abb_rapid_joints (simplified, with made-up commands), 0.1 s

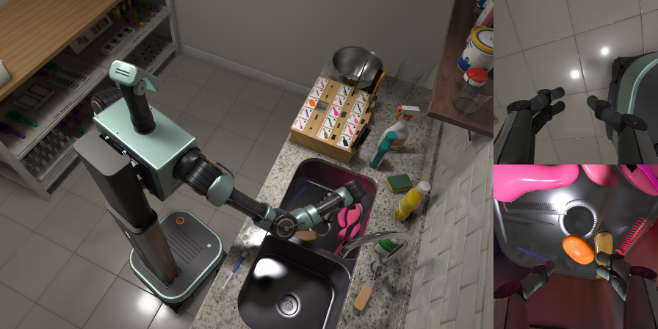R joints 22 52 63 60 -107 129, 435 -556 845, -12 28 -95, -85 -53 -5, 61, tips 0 -40 145, 12 38 146, -12 39 147. L joints -13 8 34 0 -16 90, 131 352 386, 8 13 -99, -2 -99 -14, 32, tips 0 25 145, 12 -24 147, -12 -23 146. Torso joints 687. Base. Camera -308 -684 2193, 44 33 -84, 64 -77 4
T_ROB_R: MoveAbsJ [22.4,51.6,63.3,60.1,-106.6,129.4], v10, fine, tool0;
T_ROB_R: g_MoveTo 61.4;
T_ROB_R: Set_thumb [0.0,-40.0,145.5];
T_ROB_R: Set_index [11.5,38.2,146.4];
T_ROB_R: Set_middle [-11.5,38.9,146.6];
T_ROB_L: MoveAbsJ [-12.8,8.0,33.5,0.3,-16.5,90.1], v10, fine, tool0;
T_ROB_L: g_MoveTo 32.2;
T_ROB_L: Set_thumb [0.0,25.4,145.3];
T_ROB_L: Set_index [11.5,-24.4,146.7];
T_ROB_L: Set_middle [-11.5,-23.3,146.4];
Set_torso [687.2];
Set_base [0.0,0.0,0.0];

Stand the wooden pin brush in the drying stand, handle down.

T_ROB_R: MoveAbsJ [16.2,53.0,59.2,63.2,-104.3,124.1], v400, fine, tool0;
T_ROB_R: Set_middle [-11.5,39.0,147.2];
T_ROB_L: MoveAbsJ [-12.8,8.0,33.5,0.5,-16.4,89.9], v10, fine, tool0;
T_ROB_L: g_MoveTo 32.4;
T_ROB_L: Set_thumb [0.0,25.5,145.3];
T_ROB_L: Set_index [11.5,-23.9,146.7];
T_ROB_L: Set_middle [-11.5,-24.0,146.1];
